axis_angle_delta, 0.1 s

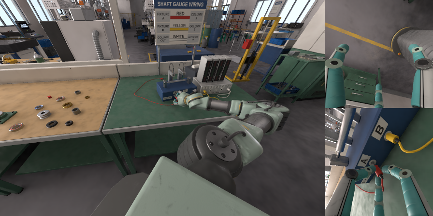R 291 -685 41, 64 -58 -50, -37 34 -87, 17, tips 0 -17 147, 14 9 146, -15 8 146. L 398 354 198, 0 0 -100, 0 -100 0, 142, tips 0 82 147, 71 -41 147, -71 -41 147. Base. Head -60 40. Camera 65 -74 492, 38 -66 -64, -87 -50 0

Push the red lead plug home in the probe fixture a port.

right position: 0.0 0.0 0.0; rotation: 0.06 -0.55 -0.83 0.1; gripper: 1.2; thumb: 0.0 -0.1 0.0; index: -0.4 -0.2 0.0; middle: 0.4 -0.2 0.0
left position: 0.0 0.0 0.0; rotation: 0.09 0.99 -0.07 0.1
base: 0.0 0.0 0.0
